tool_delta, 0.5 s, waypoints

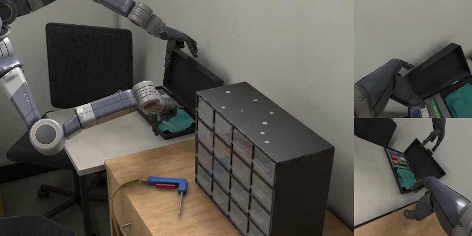R -57 918 1650, 7 98 19, 31 -20 93, 60, tips 15 9 124, 24 84 126, 6 84 126, -10 40 66, -22 39 60. L 12 808 1939, 15 99 8, -88 17 -45, 96, tips 15 12 123, 24 -102 125, 7 -106 125, -10 -40 66, -21 -40 59. Base. Camera 996, 0 48 88, 100 0 0

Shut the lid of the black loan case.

R500500500t500501500i500500500m500500500r500500500l500500500 L501520514500500500500t500500500i500497499m500500500r500500500l501500499 B500500500
